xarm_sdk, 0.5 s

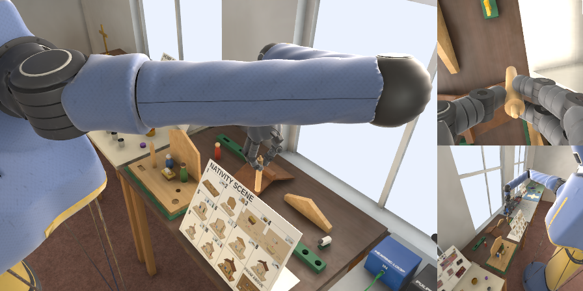R 607 -358 296, 0 2 -100, -88 48 1, 6, tips 0 -15 176, 15 11 178, -15 16 178. Base. Camera -199 -813 1048, 63 50 -60, 61 -79 -1
arm.set_servo_cartesian([606.7, -358.1, 296.2, 179.2, 0.9, -118.6])
arm.set_gripper_position(33)
arm.move_thumb(0.0, -14.8, 176.1)
arm.move_index(15.2, 11.5, 177.7)
arm.move_middle(-15.2, 15.8, 177.6)
base.move(0.0, 0.0, 0.0)

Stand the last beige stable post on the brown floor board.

arm.set_servo_cartesian([614.6, -236.9, 311.2, 178.4, 1.2, -118.6])
arm.set_gripper_position(0)
arm.move_thumb(0.0, -5.9, 172.2)
arm.move_index(15.2, 6.4, 175.6)
arm.move_middle(-15.2, 6.8, 174.6)
